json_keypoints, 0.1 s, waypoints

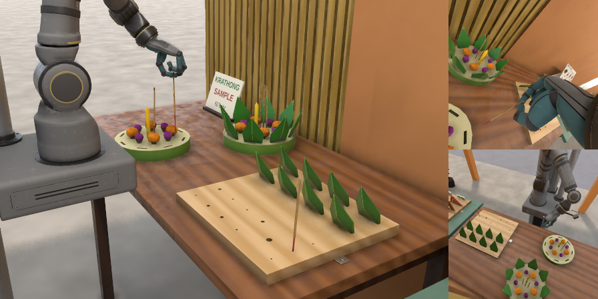R 385 155 217, 9 -6 -99, 71 -70 11, 0, tips 15 32 90, 16 44 92, 6 37 58. Base. Camera -148 -1013 507, 48 80 -36, 86 -51 0
{"arm": {"points": [374.2, 162.2, 335.9, 377.9, 162.1, 215.6, 392.2, 148.2, 217.7], "thumb": [14.7, 31.6, 90.4], "index": [16.4, 44.2, 92.3], "middle": [5.7, 36.6, 57.6]}, "base": [0.0, 0.0, 0.000]}

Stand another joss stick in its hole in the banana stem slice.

{"arm": {"points": [372.5, 247.1, 331.1, 376.2, 247.7, 210.7, 390.4, 233.8, 212.8], "thumb": [15.5, 33.9, 89.4], "index": [16.7, 41.6, 91.1], "middle": [5.7, 36.6, 58.0]}, "base": [-0.1, 0.1, 0.000]}
